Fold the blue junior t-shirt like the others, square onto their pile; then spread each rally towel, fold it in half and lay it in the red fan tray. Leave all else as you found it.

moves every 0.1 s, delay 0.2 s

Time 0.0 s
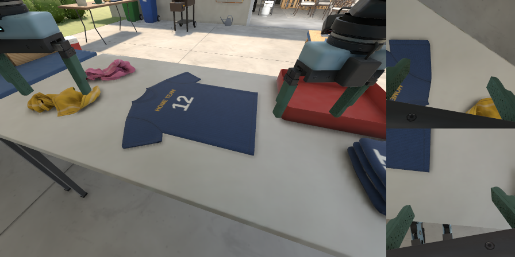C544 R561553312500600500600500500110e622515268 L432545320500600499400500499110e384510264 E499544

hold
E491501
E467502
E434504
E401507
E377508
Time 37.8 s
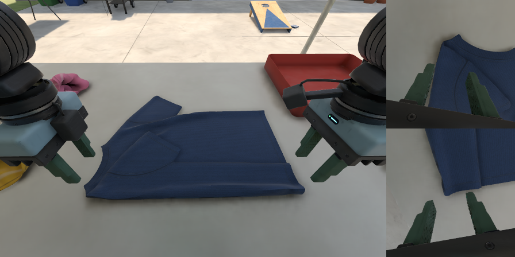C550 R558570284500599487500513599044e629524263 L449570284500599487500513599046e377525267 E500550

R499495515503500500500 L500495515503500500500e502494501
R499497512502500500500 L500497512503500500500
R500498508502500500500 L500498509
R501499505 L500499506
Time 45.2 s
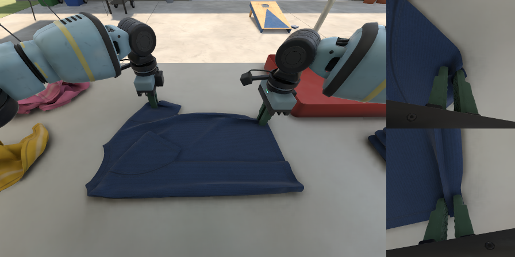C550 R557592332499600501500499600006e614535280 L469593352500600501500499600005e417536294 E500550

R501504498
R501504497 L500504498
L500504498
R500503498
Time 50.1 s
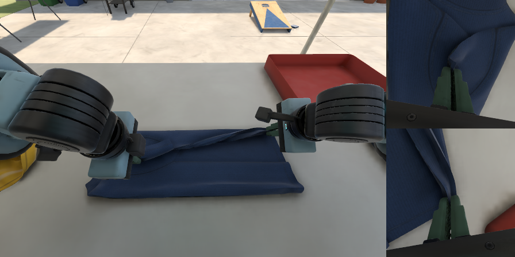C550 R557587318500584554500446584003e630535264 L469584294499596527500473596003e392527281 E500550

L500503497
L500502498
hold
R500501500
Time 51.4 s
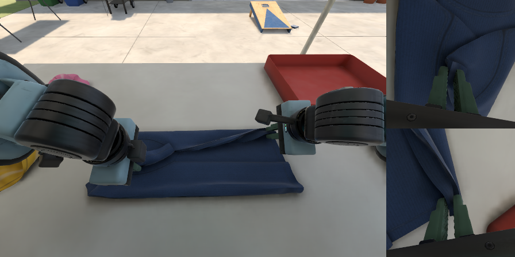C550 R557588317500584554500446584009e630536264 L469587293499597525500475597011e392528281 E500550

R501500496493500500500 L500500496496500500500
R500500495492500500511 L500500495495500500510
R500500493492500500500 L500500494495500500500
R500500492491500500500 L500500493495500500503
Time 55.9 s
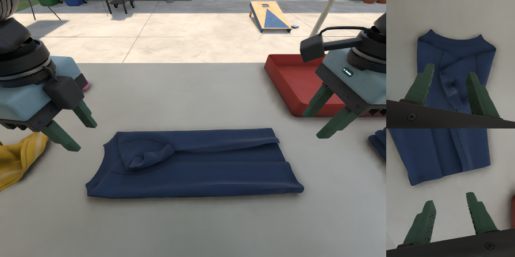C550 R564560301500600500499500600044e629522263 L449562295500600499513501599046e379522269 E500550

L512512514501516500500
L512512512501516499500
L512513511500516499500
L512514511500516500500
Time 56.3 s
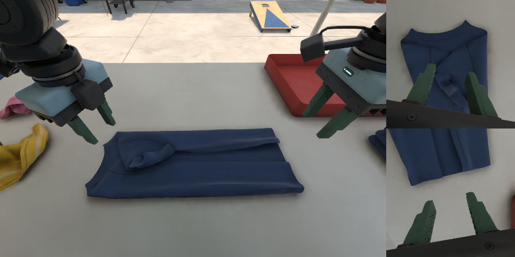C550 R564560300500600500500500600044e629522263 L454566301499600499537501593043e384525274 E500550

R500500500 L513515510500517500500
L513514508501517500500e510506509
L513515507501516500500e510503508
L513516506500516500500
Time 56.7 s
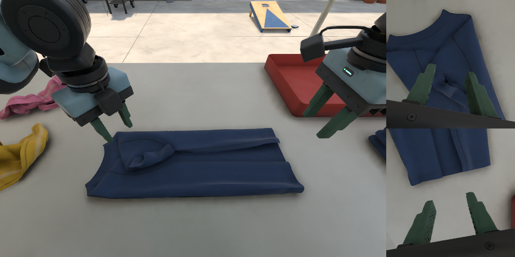C550 R564560300500600500500500600044e629522263 L460573306500600499561501579043e389528279 E500550

L513517505500517500500
L514518505500517500497
L514519504500516499500
L513520502500514499500
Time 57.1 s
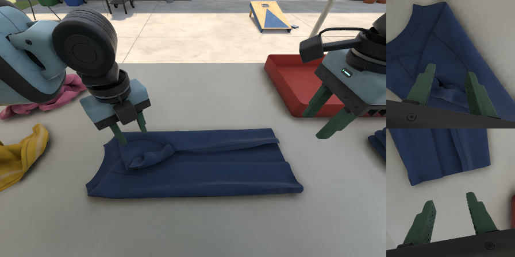C550 R564561301500600500499500600044e629522263 L466580308499600499579501561041e393531283 E500550

L510518499500509500500
L507514496501505500500
L504510494
L502507494500500500500
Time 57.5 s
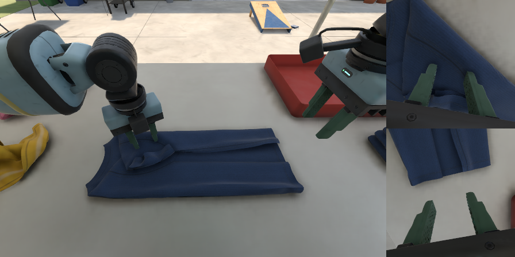C550 R564560301500600500500500600044e629522263 L471588309500600499589501546040e398536286 E500550

L501503496
L502501496
L502500496
L502500495
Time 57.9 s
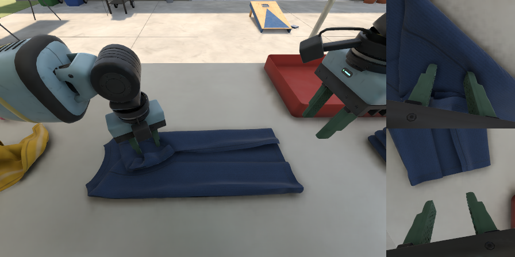C550 R564560301500600500499500600044e629522263 L472590307500600499589501546040e398538286 E500550

L503500493
L504500491
L504500488
L505501487
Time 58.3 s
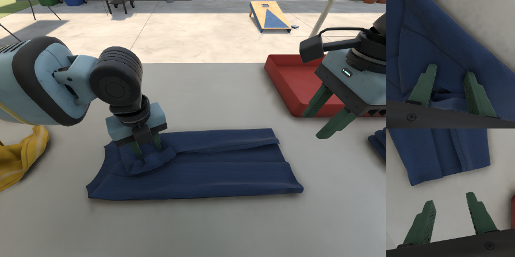C550 R564560301500600500499500600044e629522263 L473590304500600499589501546040e398538286 E500550

L505501486e502496501
L506500486
L506500485
L506500484
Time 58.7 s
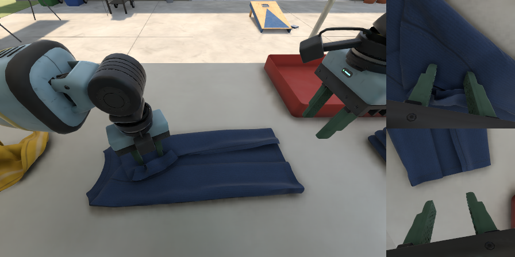C550 R564560301500600500500500600044e629522263 L475590298500600499589501546040e399537287 E500550

L506500483
L507500483
L507500484
L506500486
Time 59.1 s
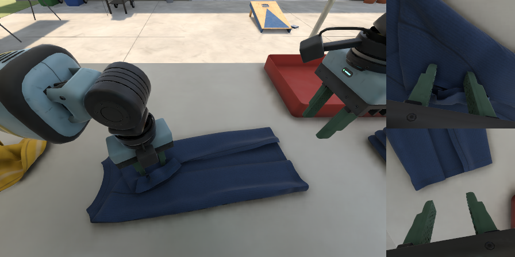C550 R564560301500600500500500600044e629522263 L478590291500600499589501546040e401537287 E500550

L504498489
L503495490
L503490492
L504485494
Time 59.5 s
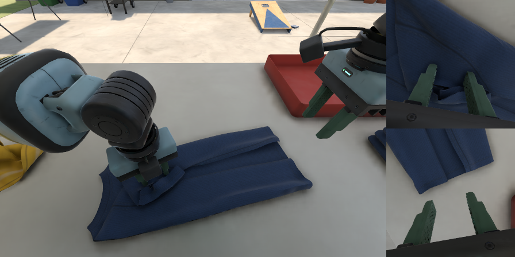C550 R564560301500600500499500600044e629522263 L480590286500600499589501546040e403536289 E500550

L504484497500501500500
L503485500500502500500
L503486501500503500500
L503486502500503500500e504488500
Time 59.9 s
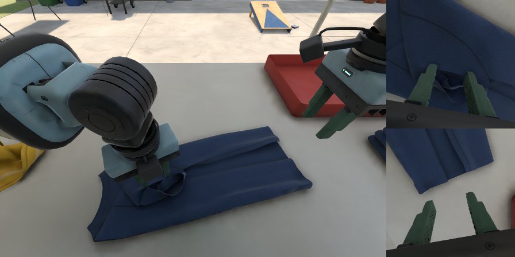C550 R564560301500600500499500600044e629522263 L481584284500600499589500545040e405533289 E500550

L504486504500503500500
L505486505499503500500
L505487506500502500500
L504487507500502500500
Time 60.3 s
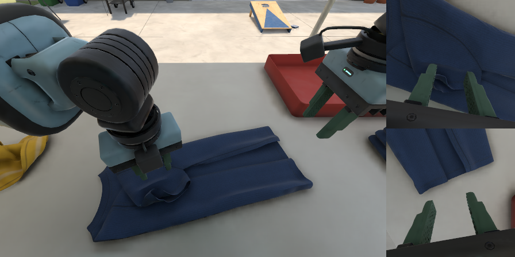C550 R564560300500600500499500600044e629522263 L483577285500600499591501541040e406529289 E500550

L504487508500503500500
L504488509500503500500
L504490509500502500500
L503491509500502500500
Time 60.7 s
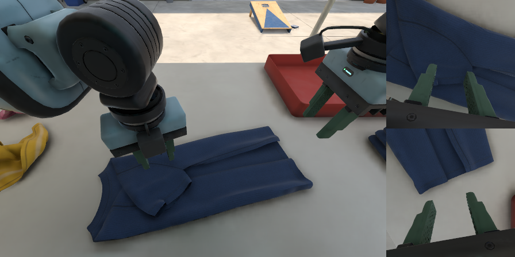C550 R564560300500600500500500600044e629522263 L484572288500600499593501538040e409526290 E500550

L502493508
L502495507
L502497505500501500500
L501498503
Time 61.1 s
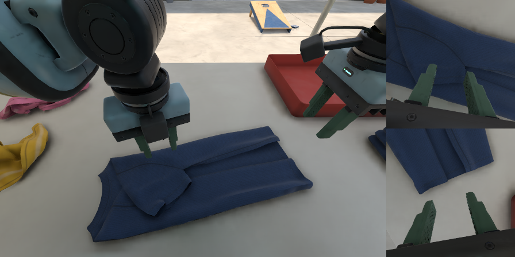C550 R564560300500600500499500600044e629522263 L486568291500600499594501535040e410525290 E500550

L501499502
L500499501
hold
hold
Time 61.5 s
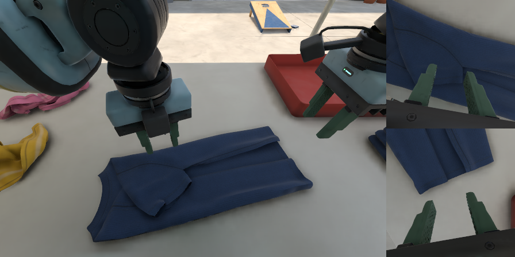C550 R564560300500600500499500600044e629522263 L487567293500600499594501534040e411525290 E500550

hold
L500501500
R500501500e500496499 Le500497499
Re500495499
Re500494499 Le499494499
Re500493499 Le499495499
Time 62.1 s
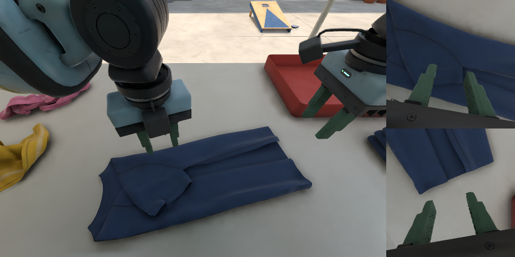C550 R564561301500600500500500600044e629522263 L486568293500600499594501534040e411525290 E500550

Re500491498 Le499493498
Re500491498 L500501500e499493498
Re500492499 Le499494498
Re500489499 Le499491498
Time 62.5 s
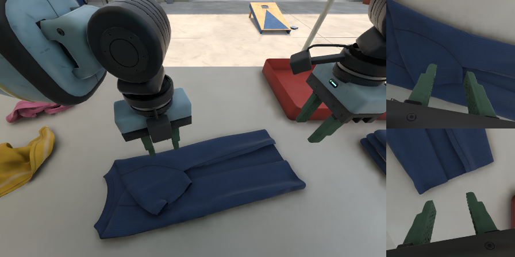C550 R564566302500600500499500600044e629524263 L486573295500600499594501534040e411527291 E500550

Re500486498 Le499489498
Re500488499 Le499491498
Re500489499 L500501501e500491498
Re500486499 Le500489498
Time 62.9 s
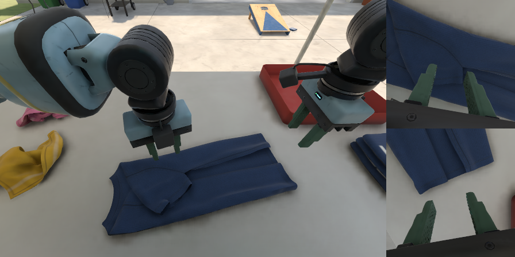C550 R564574304500600500499500600044e629527265 L486581297499600499594501534040e410531292 E500550

Re499485499 Le499488497
Re499485499 Le500488497
R499500500e499485499 Le500488497
Re499486500 Le501488497
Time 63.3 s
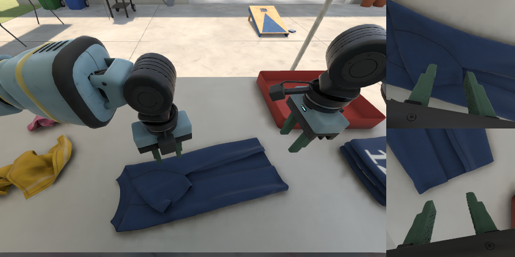C550 R564585307501600500500500600044e630532267 L486592300500600499594501534040e410537294 E500550

Re499487499 Le501489497
Re499488499 Le501490497
Re499489499 L500499500e501491498
R500499500e499490500 Le501491498
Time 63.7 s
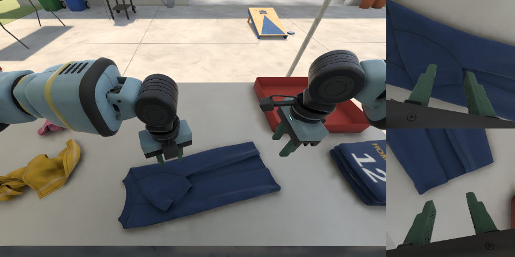C550 R564595310501600500499500600044e629536269 L486602302499600499594501534040e410542296 E500550

Re499491500 Le501492498
R500498501e499492500 Le501493498
Re499495500 L500499500e501496498
R500499500 Le501497499
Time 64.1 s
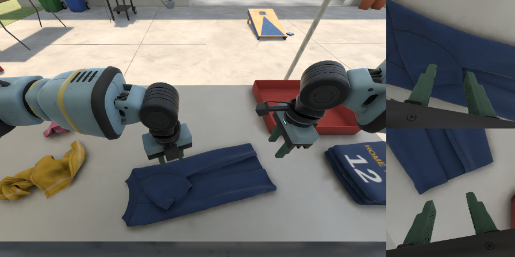C550 R564600312501600500499500600044e629537271 L486607304499600499594501534040e411543297 E500550

hold
L500500500
hold
hold
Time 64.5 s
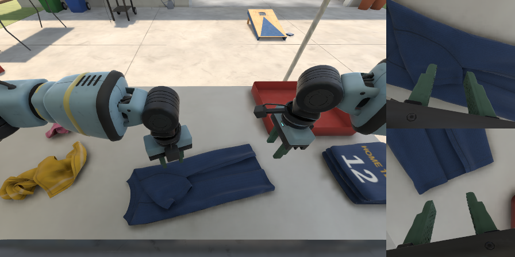C550 R564602312501600500499500600044e628537271 L486609305500600499594501534040e411544297 E500550

R500499500500501500500
R500500499500502500500 L502499501
R500500498500503500500 L505499502
R501500497500505500500 L508500504500501500500
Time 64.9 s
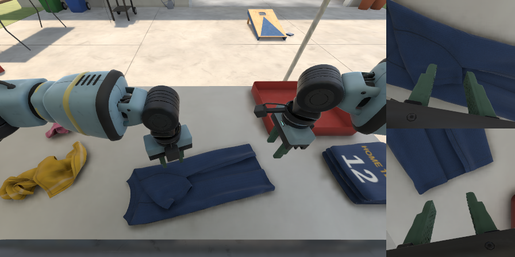C550 R564602313501600500500500600044e628537271 L487609305500600499594501534040e411544297 E500550

R502500496500508500500 L511500506
R503501494500511500500 L515500508500502500500
R503502493500513500500 L519500509
R504502492500515500500 L521500510500502500500
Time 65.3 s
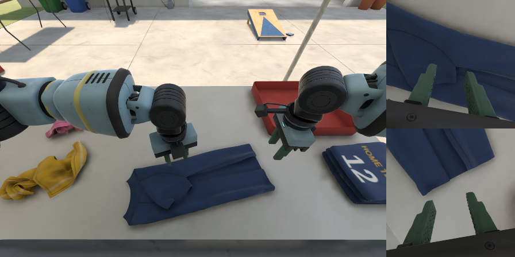C550 R564602311501600500510500600044e629537271 L491609307500600499594501533040e414544298 E500550

R504502491500516501500 L522499511501503500500
R503502491500517501500 L522500511501503500500
R503502491500517500497e503498495 L522500511500503499500
R503502491500516500500 L521500511500502499500
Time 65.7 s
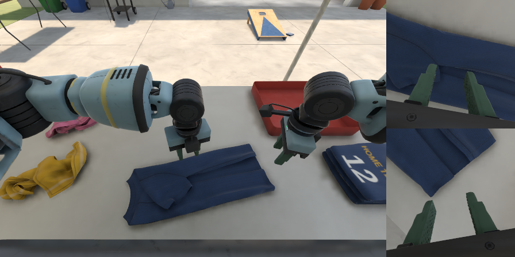C550 R566603307500600500532500595044e631538268 L500609312499600499596501529040e423545300 E500550

R503503492500516500500 L520500511500502500500
R503504492499517500500 L520500510500503500500
R503503492500517500500 L520499510
R502503492500517500500 L518500509501502500500
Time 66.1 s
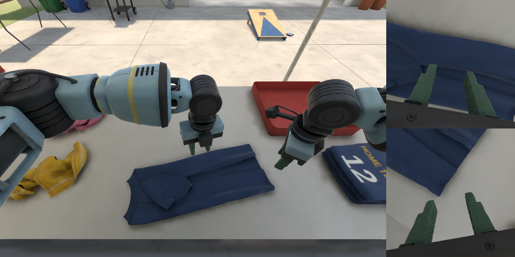C550 R567604304500600500552500585041e633539266 L508610316499600499596501527040e433546302 E500550

R502503492500517500500 L518501509501502500500
R502504493500517501500 L518501509
R502504493500516501500 L517501509500502500500e519498499
R502505493500516500500e504499495 L516501508
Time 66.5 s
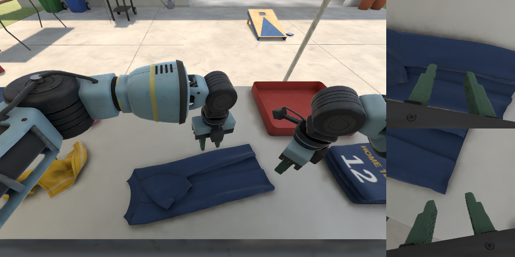C550 R568606300500600500574500567041e635540264 L517610320499600499597501523040e442547302 E500550

R502505493500517500500 L516502509
R502505493500517500500 L516502508500502499500
R502505493500516500500 L515503507
R502505494500515500500 L514502507501501500500
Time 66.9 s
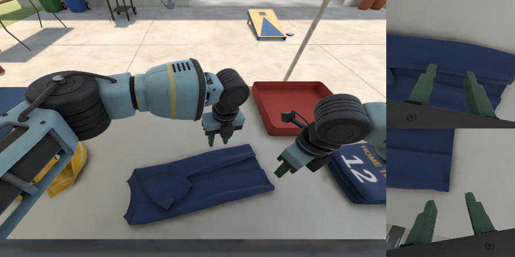C550 R569608297500600500589500546041e636540261 L524611324499600499598501521040e451547301 E500550

R502505495500514500500 L512502506501501500500
R501504495500512500500 L510502505
R500503496500509500500 L507502504500501500500
R500502498500506500500 L505501503
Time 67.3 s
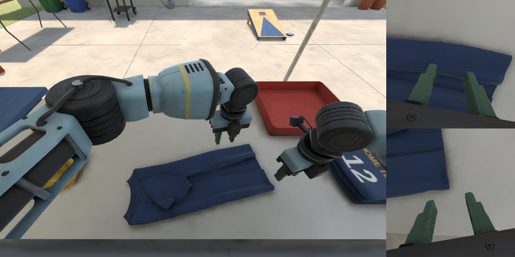C550 R570610295500600500596500528041e637542260 L529611326499600499598501519040e458548300 E500550

R500501499500504500500 L503501502
hold
R500500500
hold
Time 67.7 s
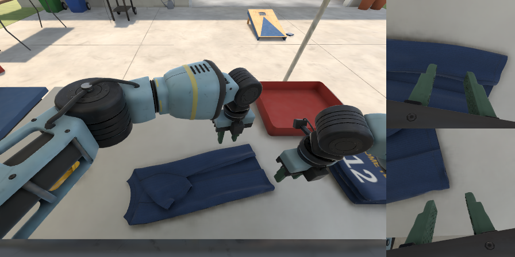C550 R570611294500600500598500517041e637543259 L531612328499600499598501518040e461549299 E500550

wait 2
R498500500 L498499500 B500499499
R496500501 L495499500 B501498497
R494500501500499500500 L493500500500499500500 B501497495
R493500501 L492501499 B501497494
R491500501500498500500 L490500499500498500500 B502496493
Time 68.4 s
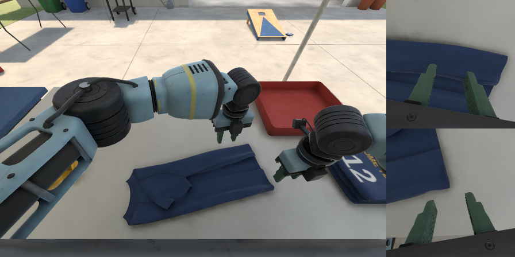C550 R569611294500600500599500517041e637543260 L531612328499600499598501518040e460549299 E500550

R489500501 L487500499 B503495491
R488500502500498500500e492496512 L485500499500498500500 B503494489
R487501502499497500500 L483500499500497500500 B503493488
R484500502500497500500 L481500498500497500500e480496503 B503493487
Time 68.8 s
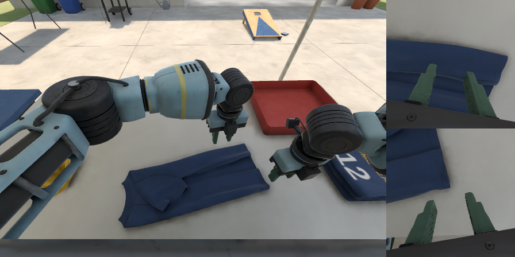C550 R566611294500600500598500519041e635543263 L527612328500600499598501520040e456549301 E500550

R483500502500497500500 L480500498500497500500 B504492486
R481500502500497500500 L478500497499497500500 B505491485
R480500502500497500500 L476501497499497500500 B505490483
R479500502500497500500 L475501496500497500500 B505490482
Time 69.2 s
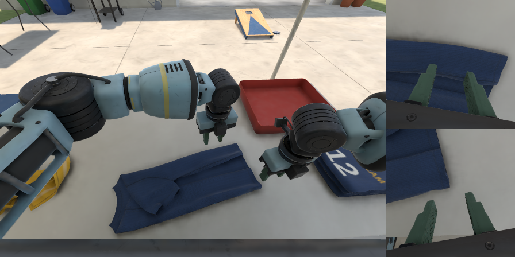C550 R559611295500600500597500524041e630542270 L518612327500600500597500525040e446548302 E500550

R477499501500496500500 L473500495500496500500 B505490481
R476500500500496501500 L472500495500496500500 B505489480
R475500500500496501500e480498518 L470500495500496500500e472496497 B505488479
R475500500500496500500 L470500494499496501500e471495496 B506488478
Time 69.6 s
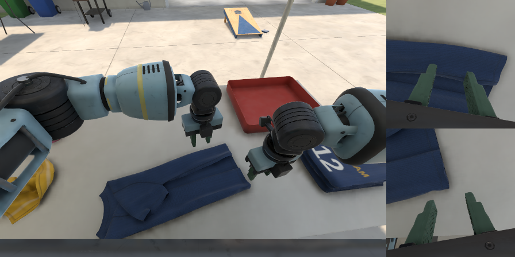C550 R551611296500600500596500528041e624542277 L509612325500600500596500529040e436548302 E500550

R474500500500495500500 L469500493499495501500 B506487478
R472501499500495500500 L468500492500495500500 B506487477
R471500498500495500500 L468500492500496500500 B506487477
R471499498500495500500 L468500491500496500500 B506487476
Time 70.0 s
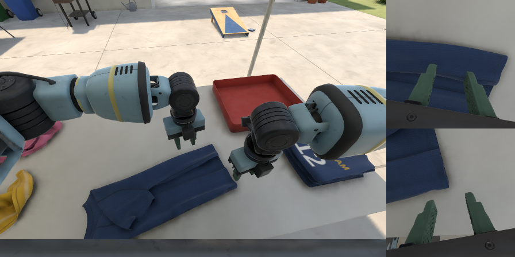C550 R538611296500600500594500535041e613542286 L494612322500600499593501536040e422547300 E500550

R471500498500495500500 L467500490500495500500 B506486476
R471500497500495500500e472499513 L467500489500495500500e468496487 B507486475
R471500496500495501500e471498512 L467500489499495500500 B507486475
R470500496500495501500 L466500488499495500500 B507486475
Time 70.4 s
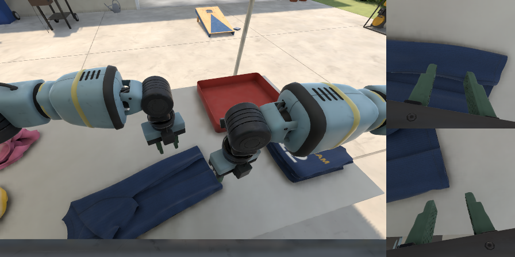C550 R526611295501600500591500542041e602543293 L480612319500600500591500542040e407547296 E500550

R471500495500495500500 L466501487499495500500 B506486475
R471499495500496500500 L467500487500495500500 B506486475
R471500494500496500500 L468500486500495500500 B507486476
R471500494500495500500 L469500486500495501500 B507487476
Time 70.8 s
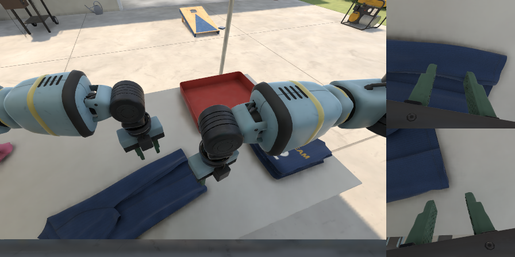C550 R513611294500600500588500548041e589542297 L465612313500600499587500549040e393546288 E500550

R472500494500495500500 L470501486500495501500e475496478 B506487476
R473500493500495500500 L470500485500496500500 B506487477
R474500492500495500500 L471499485499496500500 B506487478
R475500493500496501500 L473500485499496500500 B506487478
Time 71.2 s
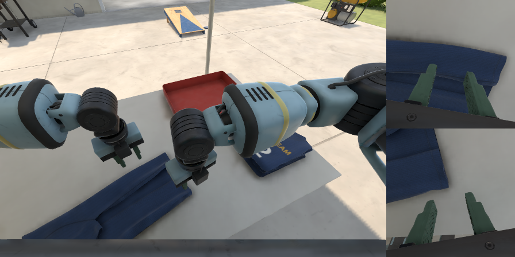C550 R500611291500600499584500554041e576543300 L452612307500600499583500555040e381545279 E500550

R476500493500496501500e475499500 L474501485500496500500 B506488478
R477500492500496500500 L475500486500496500500 B506489479
R478500492500496500500 L476500486500496500500 B505489481
R479500492500496500500 L477501486500496500500 B505489482
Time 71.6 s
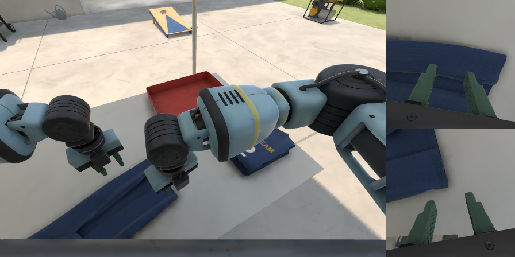C550 R491611288500600499581500559041e566544301 L441612302500600499580500560040e373545269 E500550

R481500493500497500500 L479500487500496500500 B504490483
R482500493500497500500 L481500488499497500500 B504491483
R483500493500497500500 L482500488499497500500 B504492484
R484500493500497500500 L483500488500497500500 B504492486
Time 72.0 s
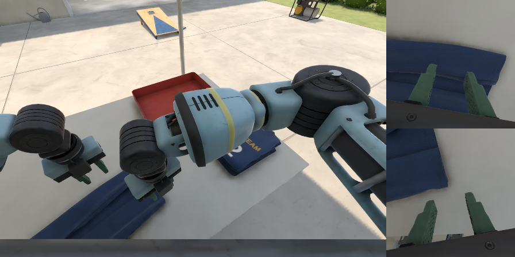C550 R480611285500600499577500564041e555545300 L430612295501600500576500565040e364545256 E500550

R486500494500497501500 L485500490 B504493488
R488500494 L488500491500498501500 B503494489
R489500496500498500500 L489500492 B503495490
R491500496 L490500493500498500500 B502495492
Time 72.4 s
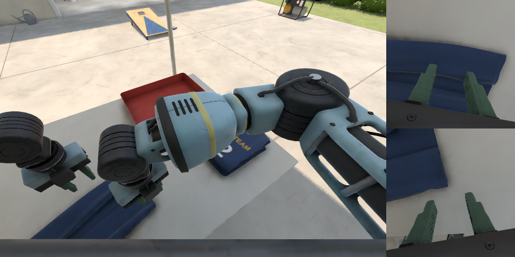C550 R473611282500600499574500568041e548545299 L423612290501600499574500568040e360545247 E500550

R493500497500499500500 L492500495 B502496493
R494500497500499500500 L494500495500499500500 B501497494
R496500498 L496500497500499500500 B501498496
R497500499 L497500498
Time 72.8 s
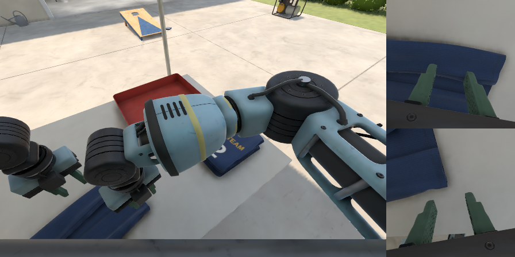C550 R470611281500600499572500569041e544546298 L418612287500600499572500570040e358545241 E500550

hold
hold
R500500499
hold
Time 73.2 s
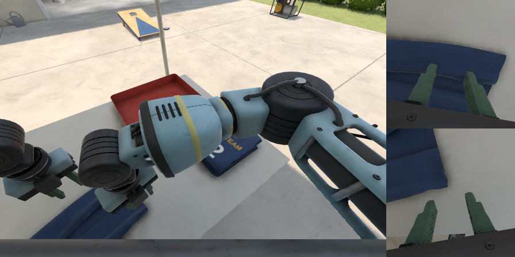C550 R468611280500600499572500569041e542546298 L417612286500600499571500570040e358545239 E500550

hold
L501500501
R497501499 L504500505
R493502497 L507501510
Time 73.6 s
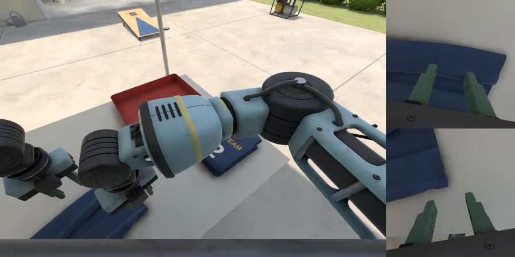C550 R468611280500600499572500569041e542546298 L417612286500600499571500570040e358545239 E500550

R489504496500499500500 L512504516500499500500
R487507495 L516506521500498500500
R487510495500498500500 L517509522
R489513496 L516512519501499500500
